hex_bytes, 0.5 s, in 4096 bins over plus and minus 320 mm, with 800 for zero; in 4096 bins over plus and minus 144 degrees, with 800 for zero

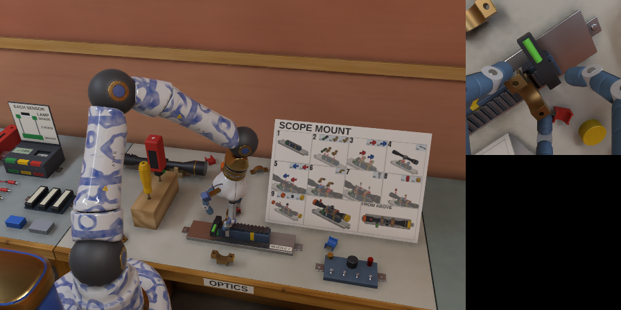R -52 832 909, -24 97 5, -26 -11 96, 63, tips 0 -42 147, 28 16 145, -36 23 147. Base. Camera 915, -2 57 82, 100 3 0

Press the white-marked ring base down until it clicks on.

8008008008008008006F88007DA80084A8278087E4809800800800800
